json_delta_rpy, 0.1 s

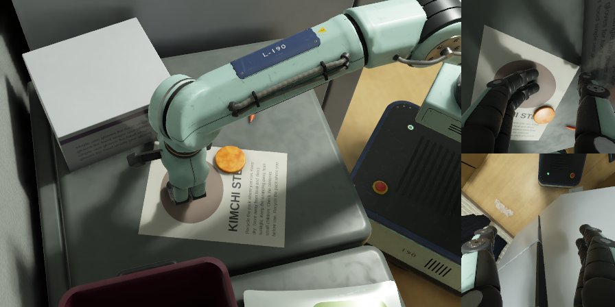R 489 -225 1154, 0 0 -100, 0 100 0, 152, tips 0 -92 177, 15 90 178, -15 90 178. L 504 742 928, 17 -13 -98, 77 -61 21, 76, tips 0 90 178, 15 -8 177, -15 -8 176. Camera 213 1144 1810, 23 -48 -85, -86 -50 5

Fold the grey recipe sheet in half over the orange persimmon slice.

{"left": {"grip": 0.61, "thumb": {"thumb_x": 0.0, "thumb_y": 8.0, "thumb_z": -4.7}}}
